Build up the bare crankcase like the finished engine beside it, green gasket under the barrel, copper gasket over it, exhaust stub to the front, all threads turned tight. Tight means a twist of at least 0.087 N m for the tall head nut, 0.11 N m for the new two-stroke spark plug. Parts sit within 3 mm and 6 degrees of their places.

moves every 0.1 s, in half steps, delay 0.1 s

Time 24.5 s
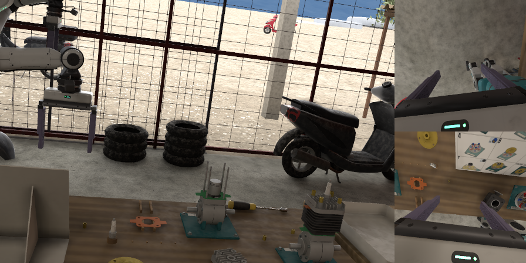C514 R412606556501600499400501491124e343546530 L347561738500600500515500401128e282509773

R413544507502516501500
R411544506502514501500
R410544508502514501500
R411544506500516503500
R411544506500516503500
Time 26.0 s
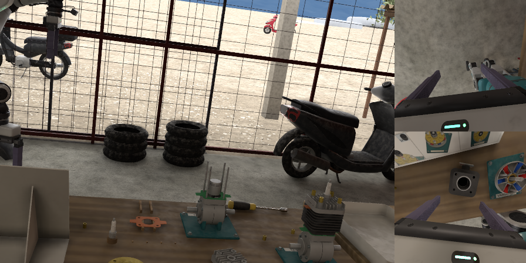C514 R362637560500600500402500521124e301563516 L347561738500600500515500401128e282509773

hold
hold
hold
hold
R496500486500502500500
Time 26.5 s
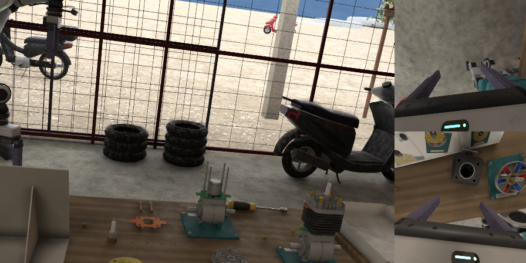C514 R362637560500600500402500521124e301563516 L347561737500600500515500401128e282509773

R492500469
R485500453
R482498443e446516505
R482498438497502500500e448516506
R483500439e455512507
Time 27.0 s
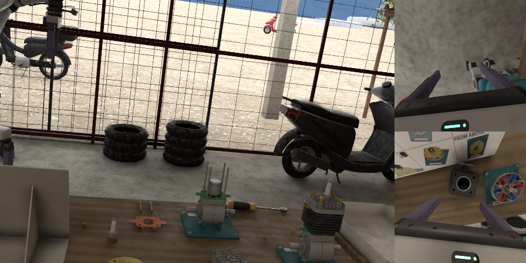C514 R359637549500600501402500522124e292565517 L347561737500600500515500401128e282509773

R484502450e468510507
R488500461
R492500472500502500500
R494500479
hold
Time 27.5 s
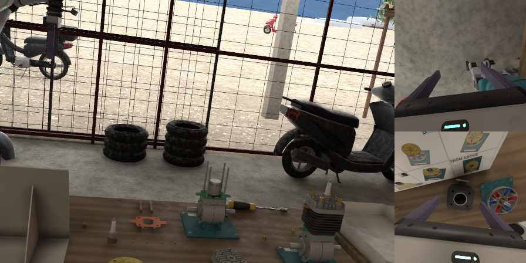C514 R355637537500600500403500523124e283568518 L347561737500600500515500401128e282509773

hold
R500500500
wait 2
R502514501
R503532503500498500500
R502544501
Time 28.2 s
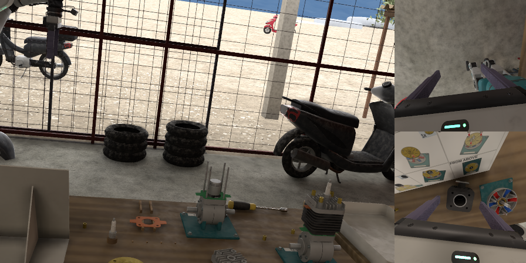C514 R355638536500600500403500523124e282568519 L347561738500600500515500401128e282509773

R500548500e506502500
R500542500
R502534501
R500528500
R500518500
